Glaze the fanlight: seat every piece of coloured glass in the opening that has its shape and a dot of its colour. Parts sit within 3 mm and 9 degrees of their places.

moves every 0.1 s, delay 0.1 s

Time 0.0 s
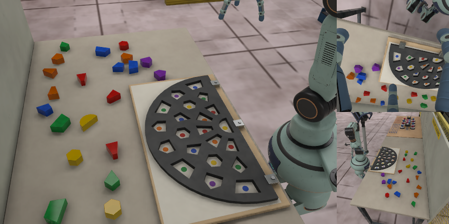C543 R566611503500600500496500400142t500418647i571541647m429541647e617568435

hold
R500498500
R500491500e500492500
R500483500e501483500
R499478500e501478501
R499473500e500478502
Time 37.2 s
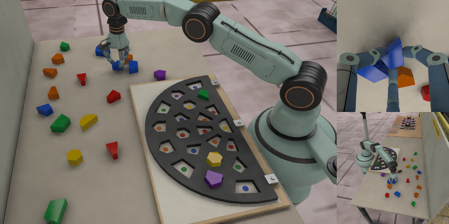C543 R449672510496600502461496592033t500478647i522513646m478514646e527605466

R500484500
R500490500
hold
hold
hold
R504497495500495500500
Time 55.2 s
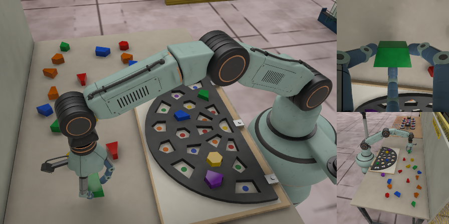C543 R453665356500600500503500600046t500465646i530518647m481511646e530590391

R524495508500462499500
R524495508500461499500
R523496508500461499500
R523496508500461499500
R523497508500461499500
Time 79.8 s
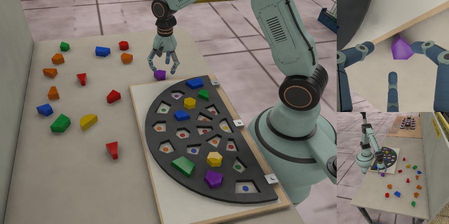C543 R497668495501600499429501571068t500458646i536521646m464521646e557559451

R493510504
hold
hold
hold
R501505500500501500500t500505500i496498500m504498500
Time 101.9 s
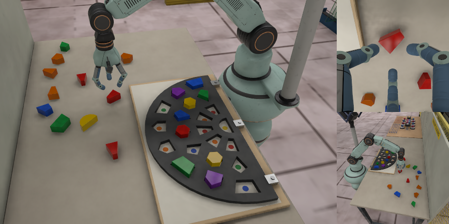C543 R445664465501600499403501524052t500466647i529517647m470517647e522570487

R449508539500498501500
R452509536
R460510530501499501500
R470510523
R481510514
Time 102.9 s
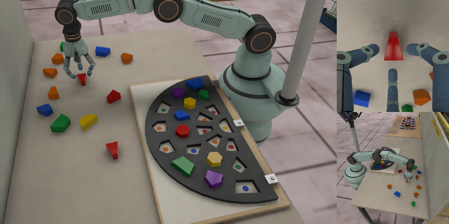C543 R413671489500600500402500522052t500466647i529517647m470517647e499604497

R500506499500499501500t500505500i496498500m505497500
R500511499
R500510499t500505500i496498500m505497500
R499507500t500505500i496498500m505497500
R500505500t500505500i496498500m505497500
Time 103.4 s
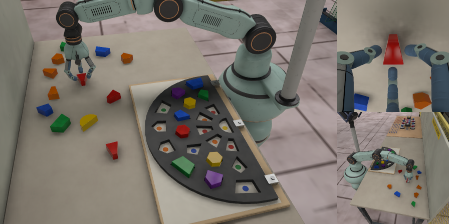C543 R413674489500600500402499521043t500471647i526515647m475514647e499603497

Rt500505500i496498500m505497500
R500500500t500505500i496497500m505497500
Rt500505500i496497500m505497500
Rt500505500i496497500m506497499
Rt500502499i498499499m503498498
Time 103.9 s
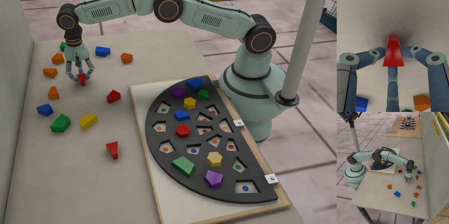C543 R413676489500600500402499521030t500478647i521512647m481511647e499604497

Rt500505498i493496497m507496496
Rt500508496i489494495m511493494
R500498500t500509496i488494494m512493494
R500494500i489494495
R500489500
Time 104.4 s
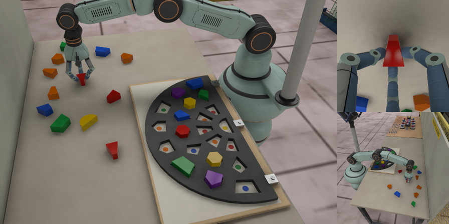C543 R413675489500600500402499521027t500479646i520512646m482510646e499604497

R500485500
R500483500t500505498i493496497m508495497
R500484500t500506497i492495496m509495496
R500490500t500507497i491494496m510494496
Rt500509496i490493495m511494494
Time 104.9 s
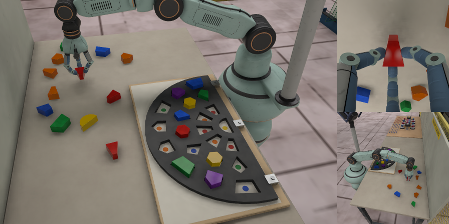C543 R413667489499600500402499521027t500479646i520512646m482510647e500602497

Rm511494495
hold
R501500500500499500500
R506497496500496500500
R513495491500492500500
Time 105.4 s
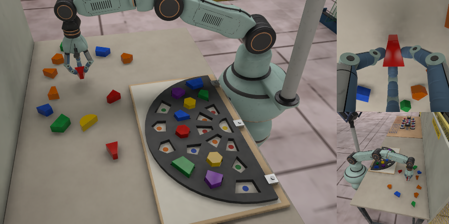C543 R413667489500600500402500519027t500479646i520511646m482510646e500602497

R525493483500486500500
R536493476500480500500
R545493470500475500500
R551494466500471500500
R553495465500470499500
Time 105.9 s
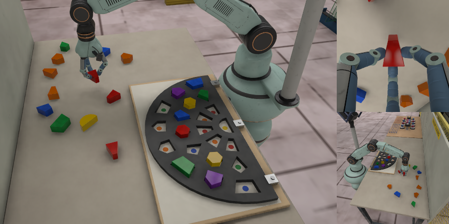C543 R431664477499600500401499484027t500479646i520511646m482510646e512581492

R554496465500470499500
R553497465501471499500
R554497465501470498500
R553497465500470498500
R553497465500470499500
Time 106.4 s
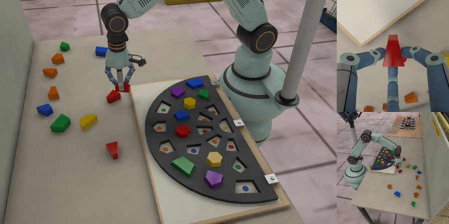C543 R461662458499600501426500433027t500479646i520511646m482510646e532562486

R554498464500470499500i489494495m510493495
R554498464500470498500
R553499465500470498500
R553499465500470499500
R553499464500470499500
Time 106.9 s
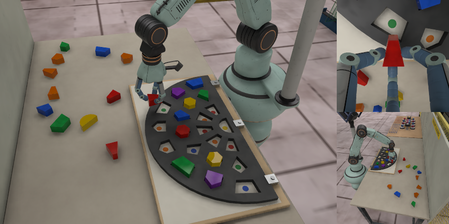C543 R491661439499600501475501403027t500479646i520511646m482510646e548553482

R553500464500470498500
R553501464500470498500
R553500464500470499500
R553501464500470499500
R554502464500470498500
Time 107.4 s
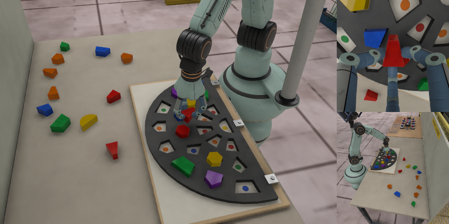C543 R520661419499600502532502405027t500479646i520511646m482510646e559550478

R553503464500470498500
R552503465500471498500
R546504470500474498500
R537504475499479499500
R524504483499486499500
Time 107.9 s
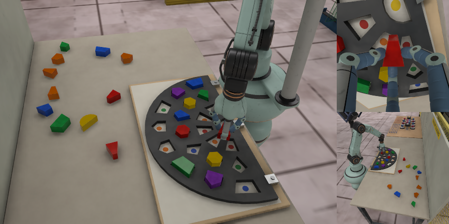C543 R547663402500600503576502435027t500479646i520511646m482510646e567551469

R514504490500492499500
R506507495
R501509498
hold
hold
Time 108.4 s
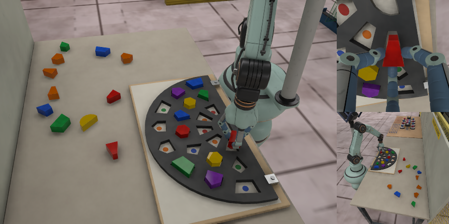C543 R553666398500600503582501443027t500479646i520511646m482510646e568553464

hold
hold
R499504500500499500500
R499508500500498499500
R500508500
R500507500
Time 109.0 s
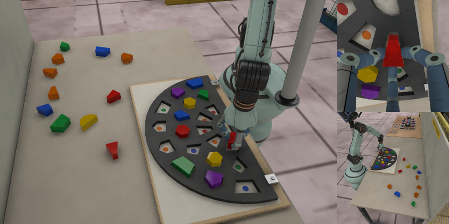C543 R552668398501600502583501444027t500479646i520511646m482510646e568554463

R500508500i490493495m509494496
R500510500
R500507500
R500503501
Rt500506498i493494497m506496498
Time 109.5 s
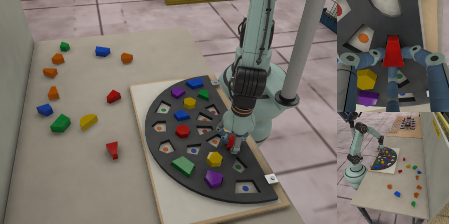C543 R552672398501600502583500444027t500479646i520511646m482510646e567555461

hold
Rt500504498i495496497m505497498
Rt500502499i498499499m502499499
Rt500499500i501501500m499500500
Rt500497500i502502500m497502500
Rt500495500i504502500m496502500
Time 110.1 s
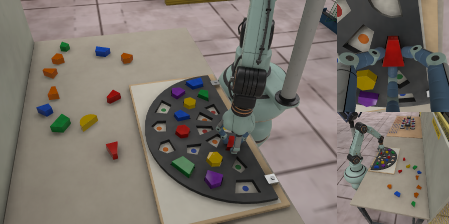C543 R552673398501600502583500444030t500477646i521512646m481511647e567555461

Rt500494500i505503500m493504500
Ri503502500m495503500
Ri501501500
R500499500
R500493499
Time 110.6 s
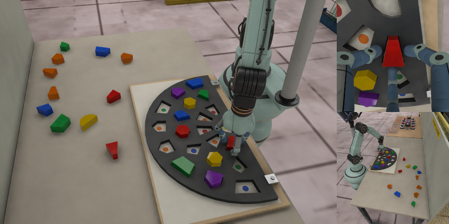C543 R552673398501600502583500444042t500471646i525515646m475514647e567555461

R499488500
R494489504500503501500
R487492509500508502500
R476493517500514504500
R465494523500520505500
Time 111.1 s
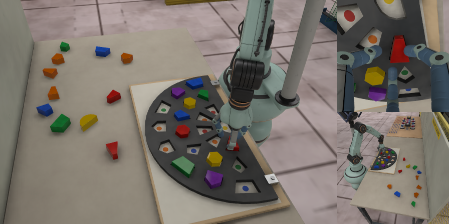C543 R548668401499600502578502438042t500471646i525515646m475514647e567553465

R456495529499525507500
R450496533499529508500
R448496535498530508500
R447496535497530508500
R448497535497530508500
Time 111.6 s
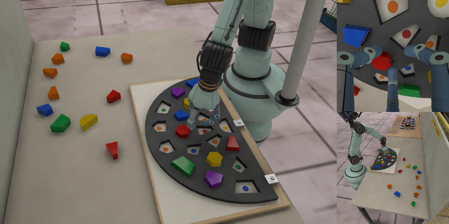C543 R522665417488599502537507407042t500471646i525515646m475514647e563550475

R447497535496530509500
R447498535495530509500
R447498536494530509500
R447499535494530509500
R447499535493529509500
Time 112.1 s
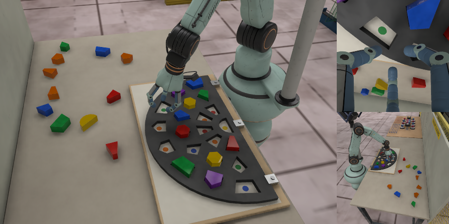C543 R493664437475597503481498402042t500471646i525515646m475514647e557550482

R447499535492529509500
R447499535491529509500
R447500535490529509500
R447501535490528509500
R446501535489528510500
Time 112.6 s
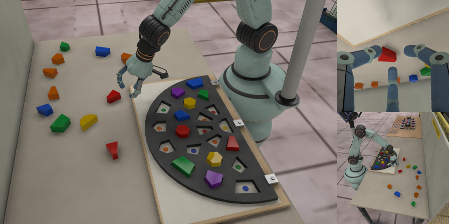C543 R464663456463593504435477428042t500471646i525515646m475514647e548552486

R446501535488528510500
R446501536487528509500
R446501536486527509500
R447501535485527510500
R447502535485526510500
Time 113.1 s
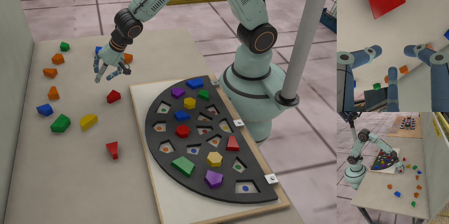C543 R435664475451587505415453478042t500471646i525515646m475514647e535559490

R446502535484526509500
R446503535484526509500
R447503535483524510500
R446503535482524510500
R447503535482524510500
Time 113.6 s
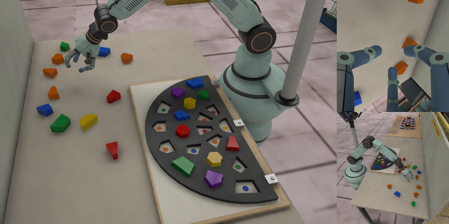C543 R406665494439579505426442534042t500471646i525515646m475514647e520571497

R447504535481524510500
R447505535481522510500
R447506534480521510500
R454506530482519509500
R463505524485515507500
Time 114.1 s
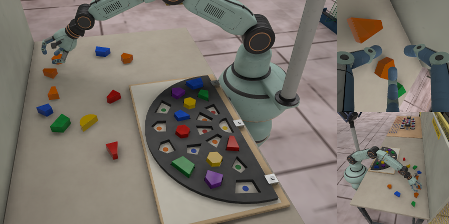C543 R377666513430571506460454579042t500471646i525515646m475514647e504591506

R475505515490510505500
R485505509494506504500
R493503504
hold
hold
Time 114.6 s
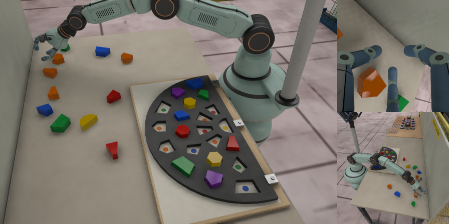C543 R367668519426567506474463589042t500471646i525515646m475514647e497607510

R500500499
R499500500t500506500i495497500m505497500
R499500503t500512500i490494500m511494500
R498501506t500512500i490494500
R496502509t500501499i498499499m502499499
R495504511t500505498i494496497m507496497
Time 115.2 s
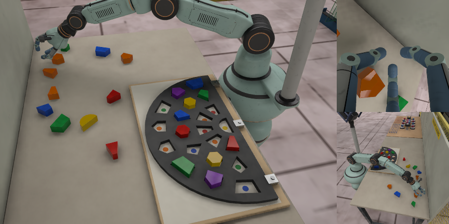C543 R366668520426567506474463589024t500481647i518510647m482510647e497608510

R496507510500500501500t500501500i498499500m502499500
R497509507t500506499i494497498m506497498
R498509504t500506498i492496497m508496497
R499509502t500501501i499499501m501500501
R499509501t500499501i501500501m500500501
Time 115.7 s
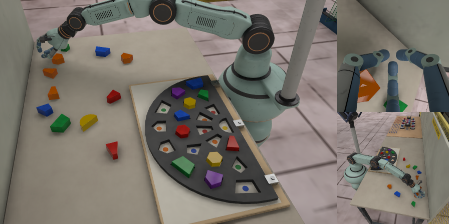C543 R364672525426566506474463589010t500486645i511507644m489506644e496614513

R501507501t500498502i503502503m496502503
R505504500500500498500t500499501
R511500499499500495500m498501501
R516499498499500492500
R519499498499500490500
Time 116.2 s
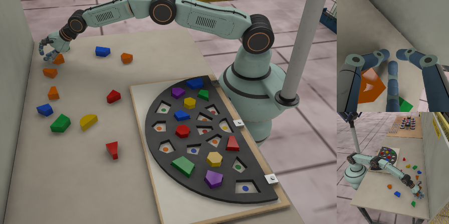C543 R367675525428569506473464589014t500485647i513508647m487507647e496613513

R523499498499500487500
R526499498499500485500
R526499497499500485500
R525500497499500486500
R525500498498500486500
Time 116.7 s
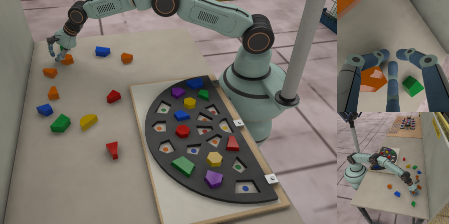C543 R380675524446584505465473590014t500485647i513508647m487508647e498605512

R525500498498500486500
R524500498499500487500
R524500498499500487500
R524500498499500487500
R523500498499500488500
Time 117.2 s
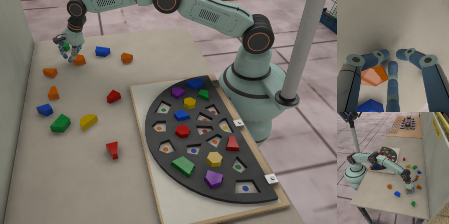C543 R394675522468595502460484590014t500485647i513508647m487508647e499602513

R520500498499500489500
R516501498499500491500
R511501499499500494500
R507499499500500497500
R504493500500500498500
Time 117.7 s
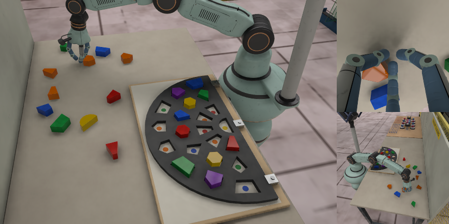C543 R404676522485599501458493590014t500485647i513508647m487508647e499602513

R503487500
R512481504
R524479507500500499500
R531485508499500493500
R529495507499500487500
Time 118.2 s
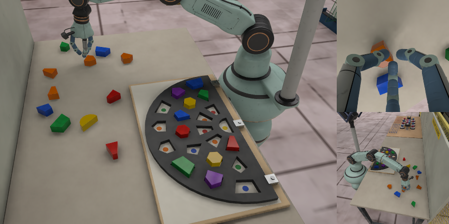C543 R411668523487599501458494590014t500485647i513508647m487508647e504592513

R516500504499500490500
R504501501500500496500
hold
hold
R500501499500503500500t500494500i505503500m495503500
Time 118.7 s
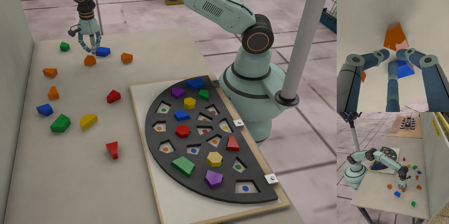C543 R419667525499600500458500591014t500485647i513508647m487508647e504592514

R499502499500506500500t500482500i515508500m485509500
R497504498500511500500t500479500i519510500m482511500
R495505496500516500500
R494506495500520500500
R494506495499521500500
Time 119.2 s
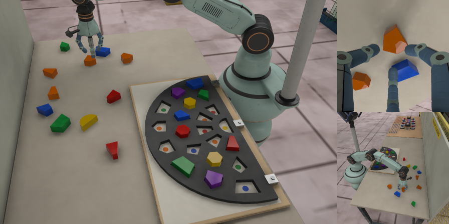C543 R418668524499600500473500596052t500465647i529516647m471517647e503594514

R495506495499519500500i501501500
R496504496500516500500m499500500
R498503498500511500500
R499502499500507500500
R499501500
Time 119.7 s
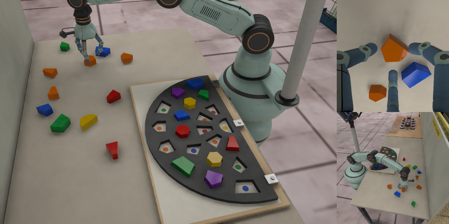C543 R415671522499600500505500600058t500463647i532518647m468519647e501598513

hold
hold
hold
R499505500t500505500i495497500m505497500
R499509500
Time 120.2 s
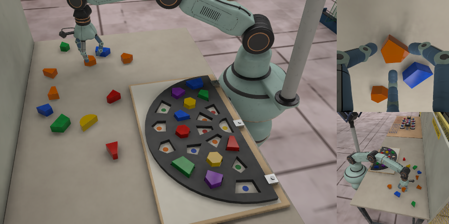C543 R415671522499600500507500600058t500463647i532518647m468519647e501598513

R499509500t500506500
R500507500t500505500i495497500m505497500
R500505500t500505500i495497500m505497500
Rt500505500i495497500
R500501500t500501500i498499500m501500500
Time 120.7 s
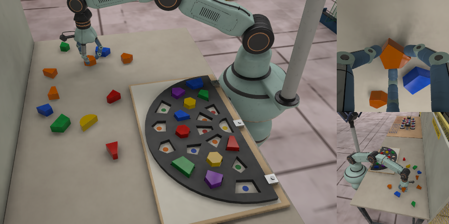C543 R415675522499600500507500600042t500471647i525514647m475515647e500600513

Rt500504498i495498498m505497498
R500499500t500507497i491495496m509494496
R500495500t500509497i488493495m512493495
R500489500
R500484500i490494496
R500482500
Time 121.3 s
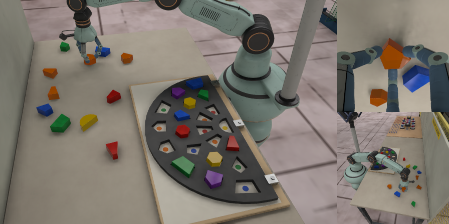C543 R415673522499600500507500600039t500473646i523513646m476514646e501599513

R500483500
R500490500
hold
hold
hold
